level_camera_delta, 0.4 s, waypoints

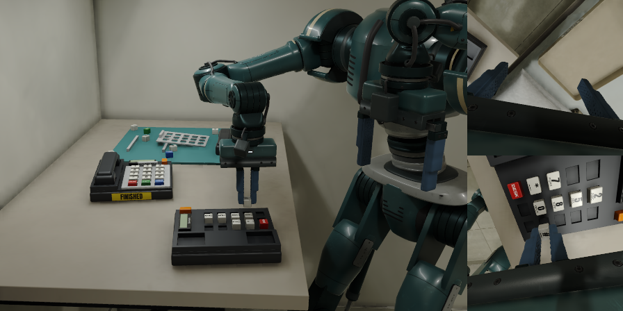R 31 430 1020, 1 100 0, -100 1 -7, 15. L 234 260 726, 0 100 0, 53 0 -85, 110. Base. Camera 497, 0 32 95, 100 -1 0

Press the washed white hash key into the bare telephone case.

R501504497499500500485 L500500500
